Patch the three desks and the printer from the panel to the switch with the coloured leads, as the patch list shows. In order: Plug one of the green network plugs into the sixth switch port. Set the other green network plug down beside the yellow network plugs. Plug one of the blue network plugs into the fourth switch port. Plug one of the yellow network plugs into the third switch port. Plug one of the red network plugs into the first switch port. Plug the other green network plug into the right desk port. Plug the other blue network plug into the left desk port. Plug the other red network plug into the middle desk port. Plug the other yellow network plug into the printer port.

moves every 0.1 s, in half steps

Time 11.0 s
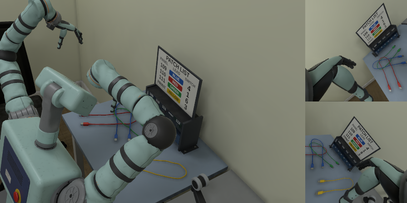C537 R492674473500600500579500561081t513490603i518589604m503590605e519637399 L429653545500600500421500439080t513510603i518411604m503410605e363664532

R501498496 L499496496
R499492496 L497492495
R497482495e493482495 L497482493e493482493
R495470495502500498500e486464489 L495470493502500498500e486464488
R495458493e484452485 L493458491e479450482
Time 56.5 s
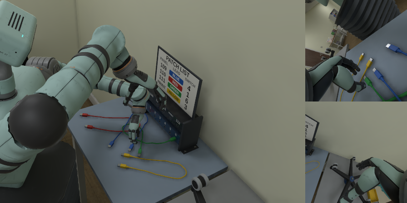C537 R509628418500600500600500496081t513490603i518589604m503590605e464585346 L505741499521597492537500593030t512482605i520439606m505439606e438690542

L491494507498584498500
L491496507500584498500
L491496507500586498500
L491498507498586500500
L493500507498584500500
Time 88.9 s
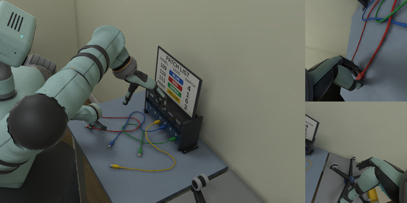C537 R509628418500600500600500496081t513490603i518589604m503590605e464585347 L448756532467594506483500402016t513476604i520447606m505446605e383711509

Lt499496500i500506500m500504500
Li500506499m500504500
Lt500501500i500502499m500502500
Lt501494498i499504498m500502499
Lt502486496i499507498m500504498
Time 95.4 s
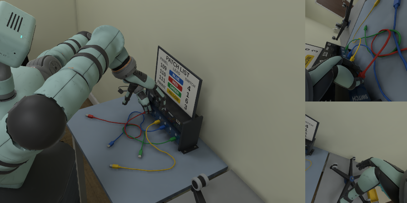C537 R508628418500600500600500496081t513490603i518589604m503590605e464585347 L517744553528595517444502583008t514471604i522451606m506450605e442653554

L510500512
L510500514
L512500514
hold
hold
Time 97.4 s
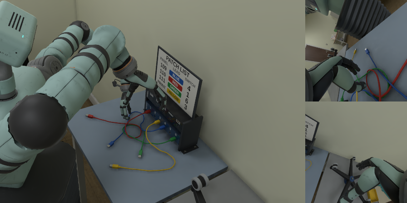C537 R509628418500600500600500496081t513490603i518589604m503590605e464585346 L494735531530595490527501596030t513482604i520439605m505439605e437642556

L508500439501566506500
L521502437503564507500
L529502436505564505500
L533502437505564505500
L533502435506562503500
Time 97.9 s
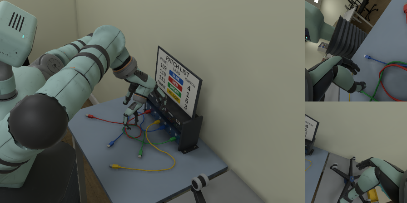C537 R509628418500600500600500496081t513490603i518589604m503590605e464585346 L500737514516596479577501563030t513482604i520440605m505439605e453652550

L533502435508562503500
L533504435508562503500
L533506437506562501500
L531508438506560499500
L525518447506558499500
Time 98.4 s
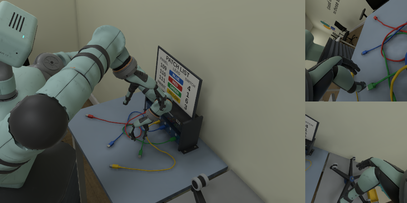C537 R509628418500600500600500496081t513490603i518589604m503590605e464585346 L509740497502598479599500510030t513482604i520440605m505439605e475658534

L519526459506554499500
L510528475504540499500
L502522490502522498500
L498510498500510498500
hold
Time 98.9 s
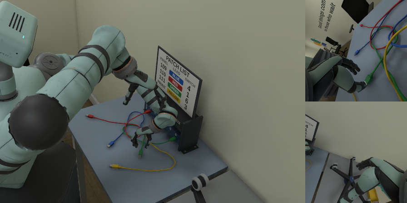C537 R509628418500600500600500496081t513490603i518589604m503590605e464585347 L511746493497598481599500484030t513482604i520440605m505439605e483662524

hold
hold
L497508495506498499500
L497522495511498498500
L497532495516500499500
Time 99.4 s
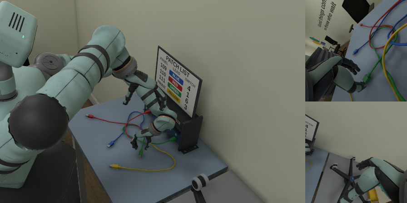C537 R509628418500600500600500496081t513490603i518589604m503590605e464585347 L511749493498599485599500485030t513482604i520440605m505439605e484663522

L497536495519500497500
L497530495517500497500
L497520495512500498500
hold
hold
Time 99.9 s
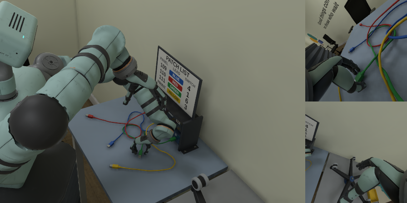C537 R509628418500600500600500496081t513490603i518589604m503590605e464585347 L511756493499600497599500485030t513482604i520440605m505439605e486668517

hold
Lt500496500i500505500m500505500
hold
Li500506500m500505500
Lt499496500i500506500m500506500
Li500506500m500505500
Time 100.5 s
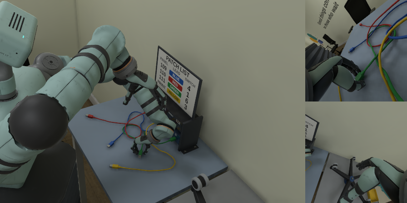C537 R509628418500600500600500496081t513490603i518589604m503590605e464585347 L511756493499600497599500485020t513478604i520446606m505445606e486668517

L498498500t500497501i500506500m500506500
Lt500497501i500506500m500506500
Lt500496500i500506500m500506500
Lt500498499i500502499m500502499
Lt501490497i499504498m500503498
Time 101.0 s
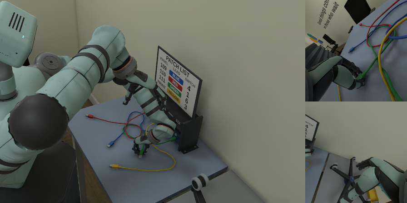C537 R509628418500600500600500496081t513490603i518589604m503590605e464585347 L511756493499600497599500485012t512476605i521452606m505452606e486668517

Lt502482494i498507496m500506496
Lt502478492i498510496m499508495
L498488498t502480493
L496470497500498500500
L496454499500488500500
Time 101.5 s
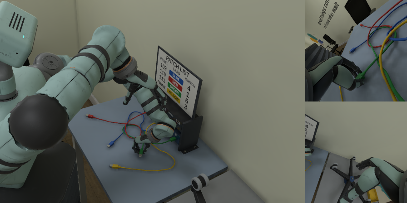C537 R509628418500600500600500496081t513490603i518589604m503590605e464585347 L511754493499600497599500485009t512474604i521452605m504452605e486666518

L498442500500472500500
L498442500500456500500
L498452500500448500500
L498464502500444502500
L499470504498444502500
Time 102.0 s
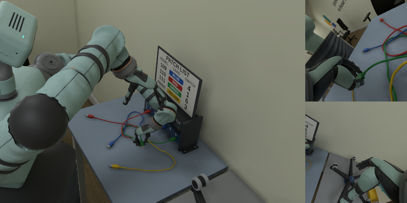C537 R509628418500600500600500496081t513490603i518589604m503590605e464585346 L511741493501600498597500525009t512474604i521452605m504452605e480660528

L501474508498444500500
L502476512498444498500
L503476519496444497500
L504476523496444497500
L506476525496444497500
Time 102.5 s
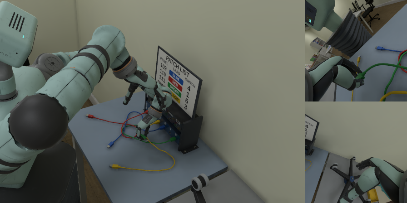C537 R509628418500600500600500496081t513490603i518589604m503590605e464585346 L512735497504600497570500571009t512474604i521452605m504452605e470659539

L505478529496446497500
L505480531497446495500
L507480532497444493500
L507478534497446493500
L506480536497446493500
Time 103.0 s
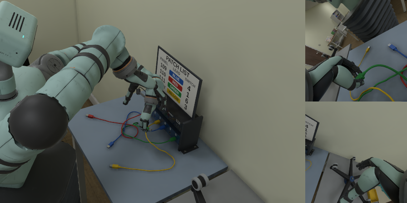C537 R509628418500600500600500496081t513490603i518589604m503590605e464585346 L515730506509600498525500597009t512474604i521452605m504452605e457655548

L508480536499446494500
L508480536499446494500
L509480534501446492500
L511480534501446492500
L514482537501446494500
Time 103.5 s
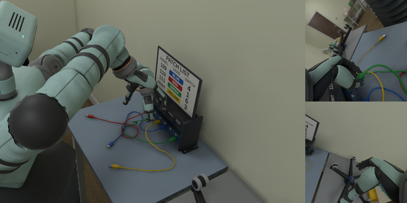C537 R509628418500600500600500496081t513490603i518589604m503590605e464585346 L518725517515599504473500596009t512474604i521452605m504452605e445648554

L518486539501448494500t503480493i497511496m500508497
L524494536503460494500
L532502530502480498500
L529506521
L518502511
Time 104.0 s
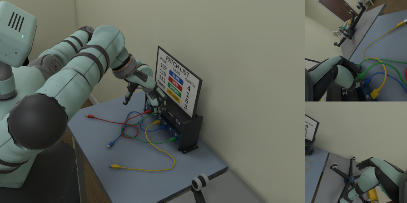C537 R509628418500600500600500496081t513490603i518589604m503590605e464585346 L526725526515598510447500584009t512474604i520452606m505452605e445648554

L510498504
hold
L496496499500500498500
hold
hold
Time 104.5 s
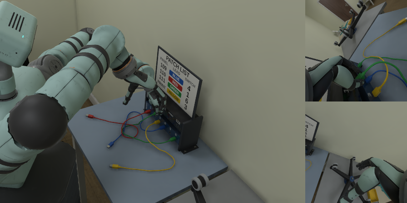C537 R508628418500600500600500496081t513490603i518589604m503590605e464585346 L527725527516598510447500585009t512474604i520452606m505452605e446648553

L498496498
hold
L498496498
hold
hold
L502496500
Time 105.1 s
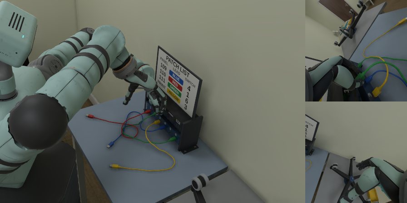C537 R509628418500600500600500496081t513490603i518589604m503590605e464585346 L527725527516598510447500585009t512474604i520452606m505452605e446648553

L508498501500498502500
L510498502
L510496504
L510496504
L508496503
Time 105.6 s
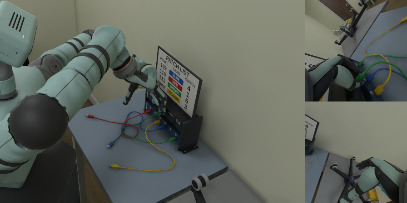C537 R509628418500600500600500496081t513490603i518589604m503590605e464585346 L530725528515598510446500584009t512474604i520452606m505451605e448650553

L505496505
L505496505
hold
hold
hold
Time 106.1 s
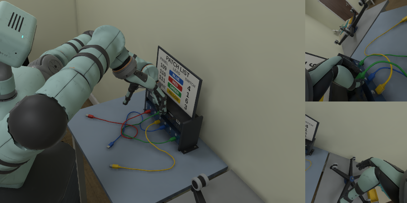C537 R509628418500600500600500496081t513490603i518589604m503590605e464585347 L531725529515598509446500584009t513474604i520452606m505451605e449651552

hold
hold
Lt502477491i497514494m500510495
Lt504467483i496519490m499515491
Lt505464481i496520490m499517491
Lt505464480i496521489
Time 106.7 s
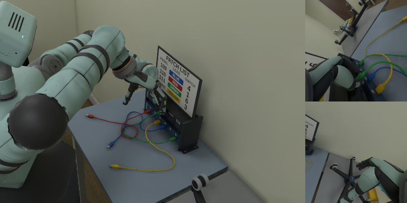C537 R509628418500600500600500496081t513490603i518589604m503590605e464585346 L531725529515598510446500584008t513474604i520453605m508452605e449651552

L500496502t505463480i495520490
L503496505
L505498507
L507498509
L508498512
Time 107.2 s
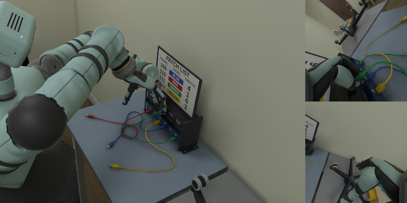C537 R508627418500600500600500496081t513490603i518589604m503590605e464585347 L532725530515598509446500584008t513473604i521452606m506451606e449651552

L508498512m497518490
L508500513
L510500514
L508500513i494520490
hold
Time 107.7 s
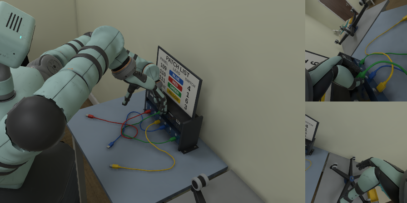C537 R508628417500600500600500496081t513490603i518589604m503590605e464585347 L533725530515598509446500584008t514472604i522452606m508451606e450652551

hold
hold
L501498506t503472487i495515493m496515492
L500498502t501490497i498505498m498505498
L500498502t500501500i501500500m501500500
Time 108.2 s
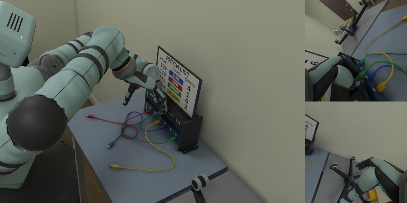C537 R509628418500600500600500496081t513490603i518589604m503590605e464585347 L533725530515598509446500584009t514472604i519450606m506450606e450652552

L499494504t500502500i501499500m502499500
L494482499t500502500i501499500m501499500
L485466493500506500500t500502499i500499499m500499499
L465456480500526500500t500505500i500495499m500495499
L447458467500550500500t499509500i499490499m499490499
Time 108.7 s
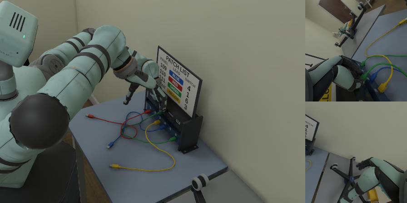C537 R509628418500600500600500496081t513490603i518589604m503590605e464585346 L530720529516598509453500588016t514476604i521447606m508447606e447648553

L437472461500566500500t499507501i499491500m498492500
L436486461500576500500i499495500
L435500463500580500500t499501500m498499500
L437508465500582502500
L438514467500582502500
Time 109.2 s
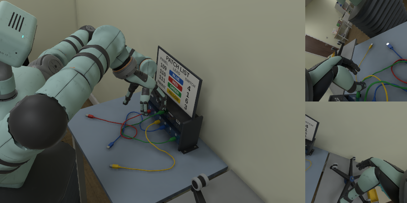C537 R509628418500600500600500496081t513490603i518589604m503590605e464585346 L513718519519598497521499598030t513482604i520439605m506439605e446646553

L438520469500582502500
L438526473500582502500
L439530474500580502500
L441532474500580500500
L441534476500582500500
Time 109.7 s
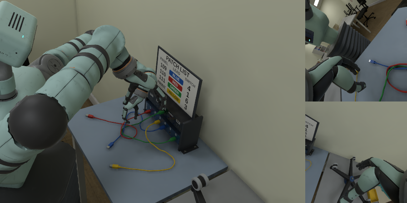C537 R509628418500600500600500496081t513490603i518589604m503590605e464585346 L497726512512598485582499557030t513482604i520439605m505439605e452650551

L441534476500582502500
L443536476502580502500
L443538476502580500500
L447538477500580500500
L455542478500574500500e536520476
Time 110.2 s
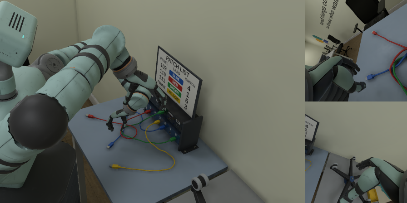C537 R509628418500600500600500496081t513490603i518589604m503590605e464585346 L481737506497598481599500484030t513482604i520439605m505439605e459655547

L464546482500566500500e537522474
L477538490502546500500
L490526496502524500500
L496512497500510500500
hold
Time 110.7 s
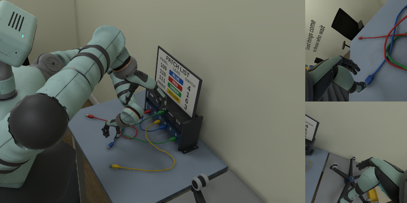C537 R509628418500600500600500496081t513490603i518589604m503590605e464585347 L476746504490598483586500449030t513482604i520439605m505439605e465659543

hold
hold
L498508498
L500522498
L500532498
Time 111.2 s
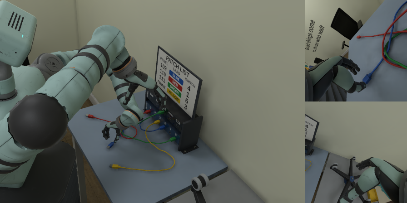C537 R509628418500600500600500496081t513490603i518589604m503590605e464585346 L476750504490598483586500449030t513482604i520439605m505439605e465661542

L499536496
L499532496
L498522498
L496510499
hold
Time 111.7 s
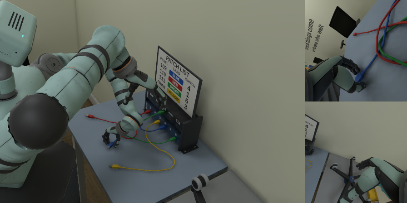C537 R509628418500600500600500496081t513490603i518589604m503590605e464585346 L476756504490598483586500449030t513482604i520439605m505439605e466666540

L498498498500500498500
hold
Lt500497500i500503500m500503500
Lt500495500i500505500m500505500
Lm500505500
Lt500496500i500505500m500505500
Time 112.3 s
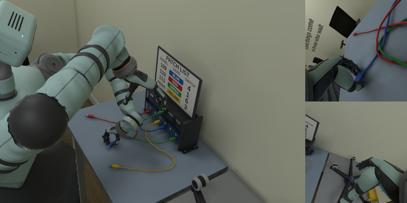C537 R509628418500600500600500496081t513490603i518589604m503590605e464585347 L476756504490598484586500450023t513478604i520442605m505443605e466666540

Lt500496500i500505500m500505500
Li500505500m500505500
Lt500497500i500506500m500505500
Lt500496500i500506500m500505500
Lt500498500i500506500
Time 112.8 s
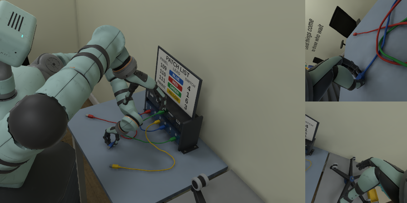C537 R509628418500600500600500496081t513490603i518589604m503590605e464585347 L476756504490598484586500450013t513475605i520448606m505450606e466666540

Lt500501500i500507499m500500499
Lt500496499i499503499m500503499
Lt501487496i499505498m500506497
Lt502480493i498507497m499509496
Lt502479493i498508497m499509496
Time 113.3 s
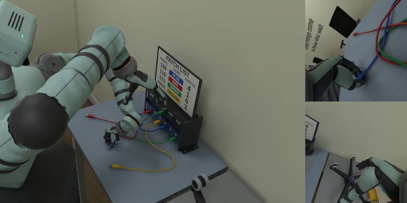C537 R509628418500600500600500496081t513490603i518589604m503590605e464585347 L476756504491598484586500450010t513474604i520451606m506451605e466666540

L498496498i498509496
L498480498t502481493m500510495
L498460498500498500500
L498434498500488500500t501487496i499506498m500507497
L498418500500474500500t501486496i499507498m499508497
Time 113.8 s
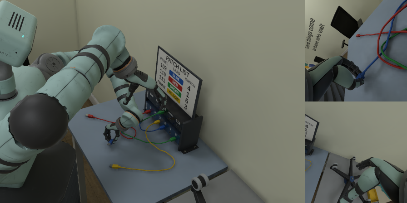C537 R509628418500600500600500496081t513490603i518589604m503590605e464585346 L477748504492598483588499453010t513473604i520451605m506451605e465661542

L501426506500460500500t502484494m498509496
L506444515500450502500t502482493i499509497
L513460522500444502500t502481493m499510495
L516468527500442500500
L517474529500442500500
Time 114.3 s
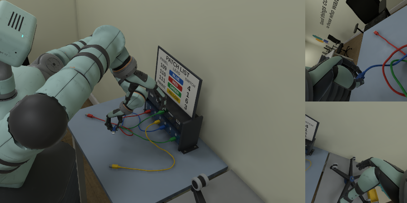C537 R509628418500600500600500496081t513490603i518589604m503590605e464585346 L480735508500598481600499498009t513473604i520450605m505451605e455652549

L519476532500442500500t502484495i498508497m499509496
L519478534500442500500t502482494i498509497
L519478534500444500500t502484495i498508497
L519480532500444500500t502482494
L519480532500444500500t502484494
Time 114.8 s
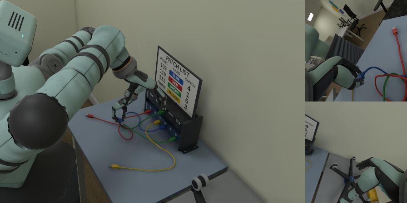C537 R509628418500600500600500496081t513490603i518589604m503590605e464585346 L486729518509598484586500550010t513473604i520450605m505451605e446647553

L521482534500444500500t502482494i499509497
L521482534500442500500t501487496i499506498m500507497
L521480532500442498500
L519480532500444498500t501485495i499507497m500508496
L519480534500444500500t501483494i499508497m500509496
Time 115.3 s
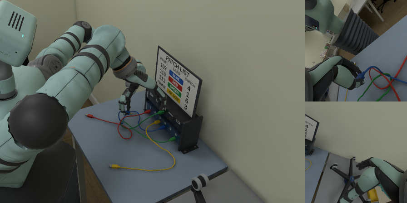C537 R509628418500600500600500496081t513490603i518589604m503590605e464585346 L492725527516598491548500588010t513473604i520450606m505451605e439641555

L521480532500444500500t501481493i499509497
L521480532500444498500t501484494i499508497m500508496
L521482532500444498500t501482493m500509495
L521482532500442500500t501481493i498509497m499510495
L521482532500442500500
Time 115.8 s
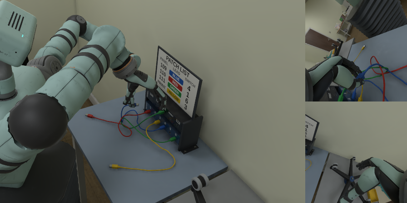C537 R509628418500600500600500496081t513490603i518589604m503590605e464585346 L499721537518598501495500600009t513473604i520451605m506451605e434635555

L523482532500444498500
L525486533500446498500
L529500535500452500500
L533512534500460500500
L532522526500476498500
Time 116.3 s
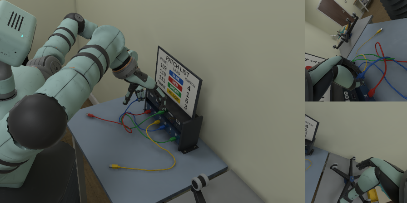C537 R509628418500600500600500496081t513490603i518589604m503590605e464585346 L507720547515598509450500586009t513473604i520450606m505451605e433634555

L529526519
L522518512
L513506506
Lt500484494i499508497m500508496
L498496500t500487496i499506498m500507497
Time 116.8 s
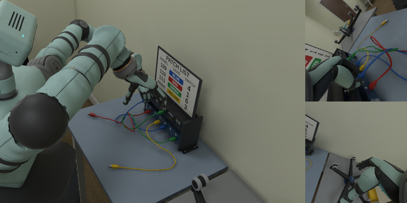C537 R509628418500600500600500496081t513490603i518589604m503590605e464585346 L512725551516598509447501585010t513473604i520450605m505451605e436641556

hold
hold
L502498498502502500500
L508498499502506500500
L510498502
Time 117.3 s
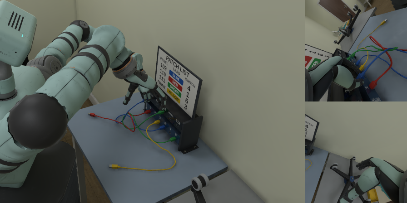C537 R509628418500600500600500496081t513490603i518589604m503590605e464585346 L513725551516598510448500586010t513474604i520450605m505451605e437642556

L510496504
L508496503
L508496503
L507496505
L505496505t500484495i499507498
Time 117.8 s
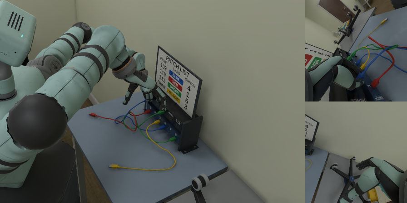C537 R508628418500600500600500496081t513490603i518589604m503590605e464585346 L516725552516598510449500586010t513473604i520450605m505451605e439644555

Lt499483494i499508497m500509496
L504498503t499481493i499509496m500510495
hold
Li498509497
Lt500478491i497510497m498511495
